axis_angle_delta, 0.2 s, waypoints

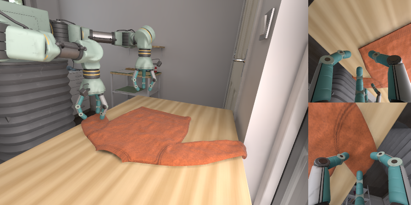R 408 68 792, 0 0 -100, -100 4 0, 60, tips 0 -38 146, 33 19 147, -33 19 147. L 499 311 871, 0 0 -100, 100 0 0, 49, tips 0 33 147, 28 -16 147, -28 -16 147. Base. Camera 869 -364 1050, -39 86 -32, 90 43 5

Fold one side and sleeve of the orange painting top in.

right position: 0.0 -0.1 -1.3; rotation: -0.34 -0.08 -0.94 0.3; gripper: 6.0; thumb: 0.0 0.0 0.0; index: 0.0 0.0 0.0; middle: 0.0 0.0 0.0
left position: 0.0 0.0 0.0; rotation: 0.58 0.67 -0.47 0.5; gripper: 5.0; index: 0.0 0.0 0.0; middle: 0.0 0.0 0.0
